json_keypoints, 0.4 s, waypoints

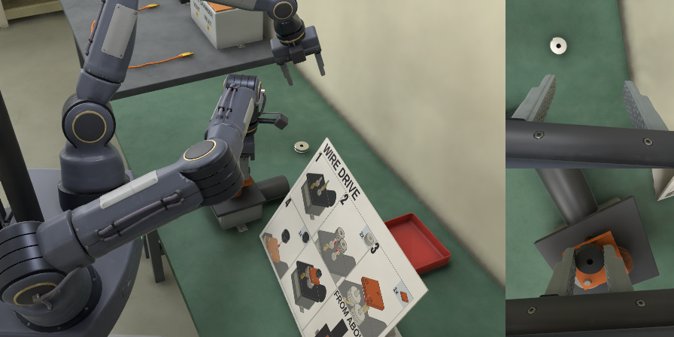R 398 230 120, 0 0 -100, 9 -100 0, 28. L 545 442 254, 31 15 -94, 94 8 32, 72. Base. Camera 461 -808 1023, -3 76 -65, 100 4 0
{"right": {"points": [398.3, 230.3, 240.4, 396.3, 254.5, 120.4, 400.5, 206.2, 120.4]}, "left": {"points": [507.7, 423.2, 366.7, 588.1, 445.2, 268.9, 501.3, 438.1, 239.2]}, "base": [0.0, 0.0, 0.000]}

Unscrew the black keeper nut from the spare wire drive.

{"right": {"points": [398.1, 230.8, 240.9, 396.0, 262.8, 121.0, 399.3, 199.4, 120.8]}, "left": {"points": [507.7, 423.1, 366.8, 588.2, 445.1, 269.0, 501.4, 438.1, 239.3]}}
